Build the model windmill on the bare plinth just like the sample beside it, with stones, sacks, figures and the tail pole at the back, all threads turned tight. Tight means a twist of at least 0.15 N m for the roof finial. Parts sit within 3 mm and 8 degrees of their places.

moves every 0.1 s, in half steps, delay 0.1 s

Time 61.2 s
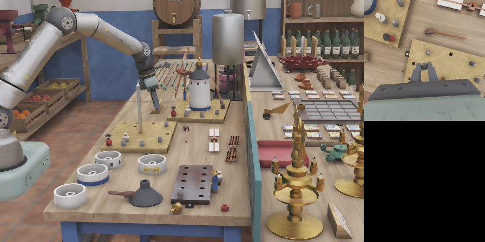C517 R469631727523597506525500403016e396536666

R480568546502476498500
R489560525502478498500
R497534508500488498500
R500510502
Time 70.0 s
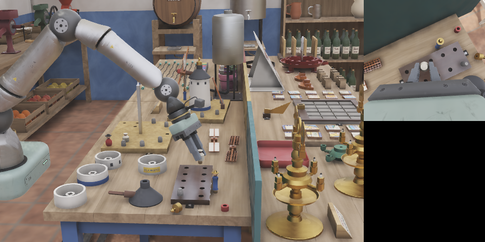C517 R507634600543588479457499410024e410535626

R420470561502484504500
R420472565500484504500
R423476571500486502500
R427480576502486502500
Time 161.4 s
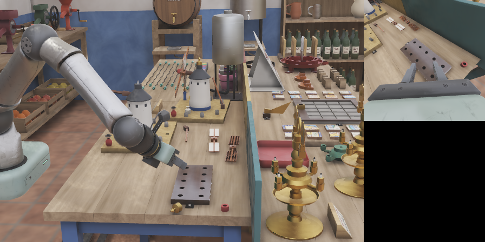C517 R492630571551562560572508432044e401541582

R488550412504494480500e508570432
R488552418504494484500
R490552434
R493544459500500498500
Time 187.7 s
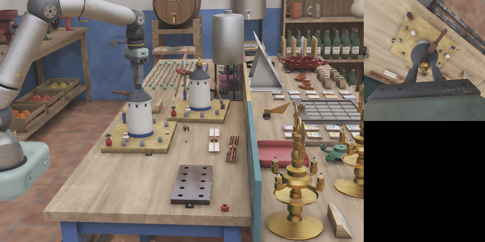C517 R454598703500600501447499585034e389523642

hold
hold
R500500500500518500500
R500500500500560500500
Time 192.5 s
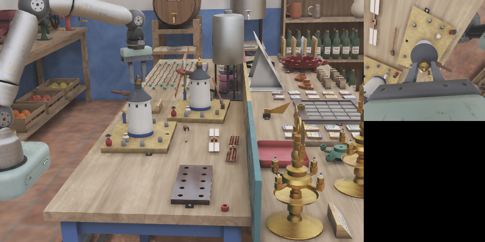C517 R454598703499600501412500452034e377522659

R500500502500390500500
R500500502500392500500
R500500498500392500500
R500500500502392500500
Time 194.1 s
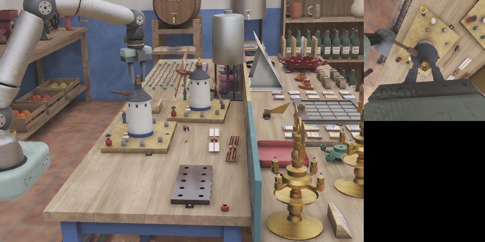C517 R454598703500600500572500570034e385522647

R502500500502390500500
R500500500502390500500
R500500500500392500500
R498500500500392500500
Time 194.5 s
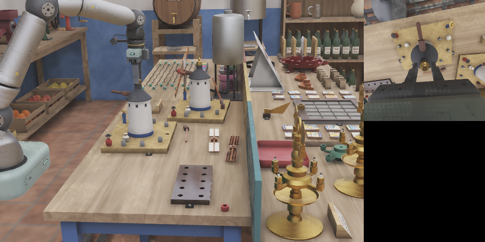C517 R454598703500600500507500600034e387522645

R500502500500394500500
R500502500500428500500
hold
R500498500502496500500
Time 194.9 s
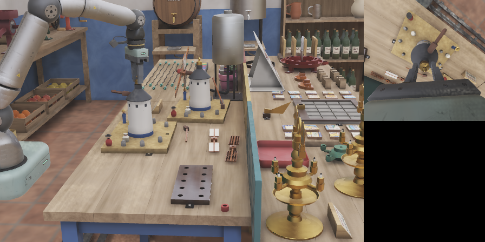C517 R454599703499600500447500585034e390523642

hold
hold
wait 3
R500502500
hold
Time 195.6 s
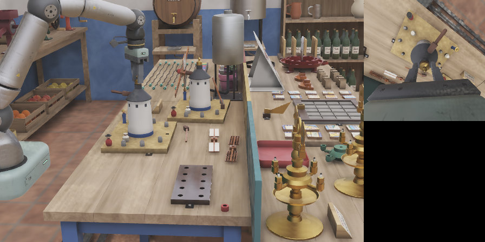C517 R454598703499600501447499585034e390523642

hold
hold
R500500500500500500466
hold
hold
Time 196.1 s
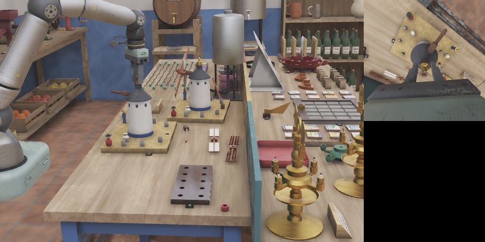C517 R454599703499600501447499585025e390523642

hold
R500500500500516500500
R500500500498560500500e488498515
R500500498498594500500
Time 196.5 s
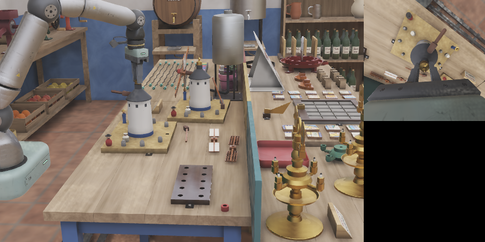C517 R454599703499600501452499587025e389523642

R500500498498606500500
R500500498498608500500
R500500498498608502500
R500500498498608502500
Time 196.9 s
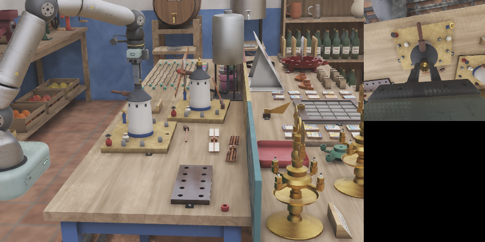C517 R454599703500600501526499597025e386522645

R500500498498610500500
R500500498498610500500
R500500498498608502500
R500500498498608502500
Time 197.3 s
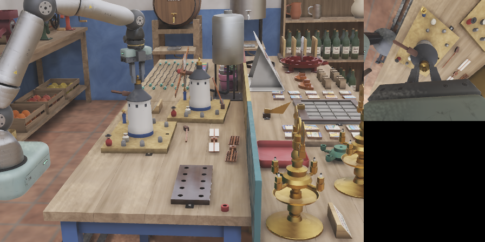C517 R454599703500600501589500547025e384522648

R498500498498608502500
R498500498500608502500
R498500498500610502500e488500519
R498500498500608502500
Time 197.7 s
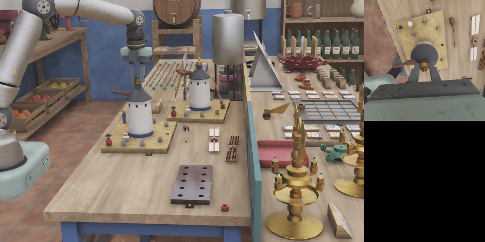C517 R454599703500600501594500467025e383522651

R498500498498608502500
R498500498498608502500
R498500498500610502500
R498500498500608502500
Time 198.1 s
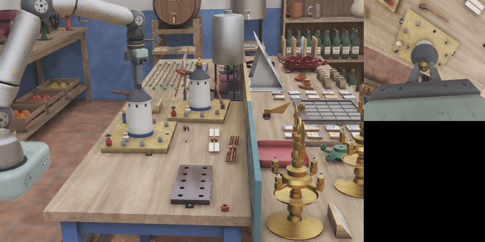C517 R454599703500600500539500408025e380522654

R498500498500608502500
R498500498500608502500
R498500498498610502500
R498500500498608502500
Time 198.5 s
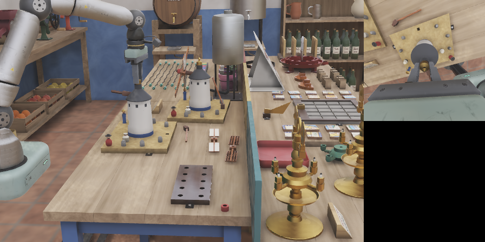C517 R454599703500600501459501409025e378522657

R498500500498608500500
R498500500498608500500e487504523
R498500500500608502500
R498500500500608502500
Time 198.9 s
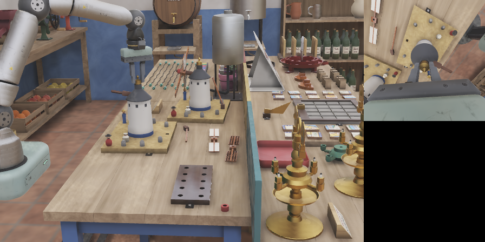C517 R454599703500600500405500468025e376523660

R498500500498608502500
R500500500498610502500
R500500500500610500500
R500498500500592500500
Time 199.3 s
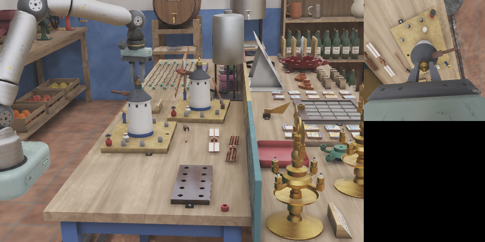C517 R454599703499600500413499548025e374524664

R500498500500550500500
hold
hold
hold
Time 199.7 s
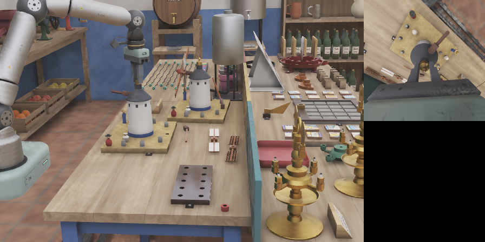C517 R454599703500600500441499580025e373524666

hold
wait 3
R500496498500500500510
R500496498500500500509
hold
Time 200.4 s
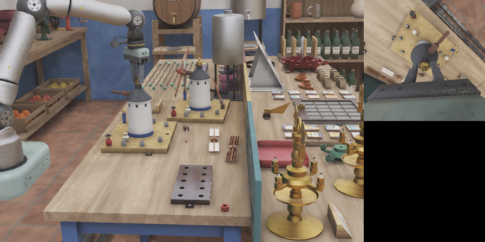C517 R454598703500600500440499580034e373524666

hold
R500502502500484500500
R500502502500442500500
R500500500500408500500
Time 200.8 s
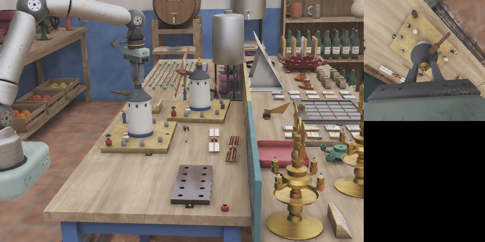C517 R454599703500600500432499573034e373524666

R500498498500398500500
R500500500500396500500
R500500500502394500500e505498489
R500500500502394500500
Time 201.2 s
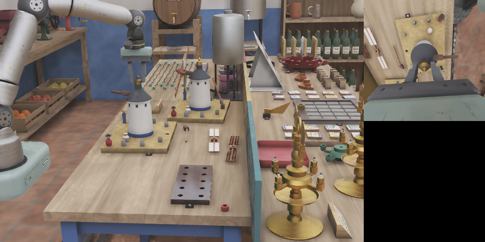C517 R454599703500600500400500505034e375523662

R500500500500396500500
R500500500500396500500
R500500500500396500500
R500500500500396500500
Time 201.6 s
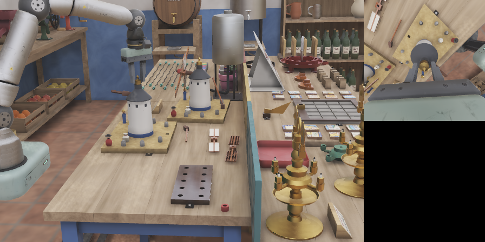C517 R454599703500600500427500432034e377523659

R500500500502394500500
R500500500502394500500
R500500500500396500500
R500500500500396500500
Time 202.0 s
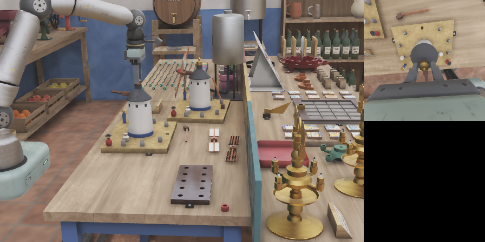C517 R454599703499600500498500400034e379522656

R500500500500394500500
R500500500500394500500
R500500500502396500500
R500498500502396500500
